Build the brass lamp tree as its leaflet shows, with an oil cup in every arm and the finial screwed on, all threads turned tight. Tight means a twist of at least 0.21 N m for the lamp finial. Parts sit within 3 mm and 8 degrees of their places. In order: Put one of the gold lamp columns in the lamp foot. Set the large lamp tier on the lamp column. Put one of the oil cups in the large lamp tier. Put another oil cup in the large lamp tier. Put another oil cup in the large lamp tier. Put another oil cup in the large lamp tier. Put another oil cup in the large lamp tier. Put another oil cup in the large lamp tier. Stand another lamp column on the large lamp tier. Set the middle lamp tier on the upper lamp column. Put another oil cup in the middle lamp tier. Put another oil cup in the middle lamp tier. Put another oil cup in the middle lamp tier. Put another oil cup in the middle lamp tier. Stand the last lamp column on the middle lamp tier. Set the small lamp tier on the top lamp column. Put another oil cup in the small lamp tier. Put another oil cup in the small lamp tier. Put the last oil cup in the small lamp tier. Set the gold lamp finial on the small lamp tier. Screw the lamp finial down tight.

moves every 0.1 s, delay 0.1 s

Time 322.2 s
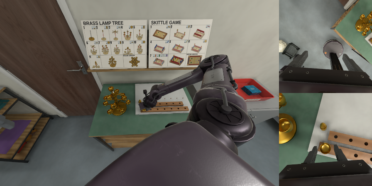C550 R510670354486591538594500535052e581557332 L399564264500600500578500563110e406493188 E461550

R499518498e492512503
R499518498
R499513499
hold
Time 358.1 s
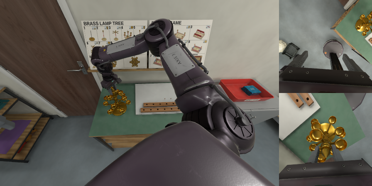C550 R453629360500600500461500408039e519531337 L399565264500600500578500563110e406493188 E461550

R501499499500446500500e499505501
R501499499500447500500
R501499499500447500500e497502499
R501499499500446500500
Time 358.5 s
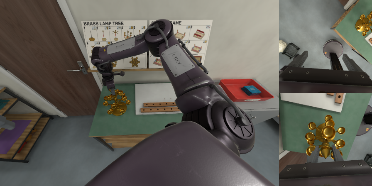C550 R453629360500600500549500413039e519531336 L399565264500600500578500563110e406494188 E461550

R502499500500452500500
R501498499500471500500
hold
R501500499
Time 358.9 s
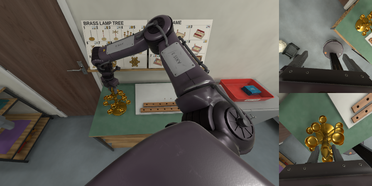C550 R453628360500600500588500453039e518528336 L399564264500600500578500563110e406493188 E461550

hold
R501499500500500501461
hold
hold
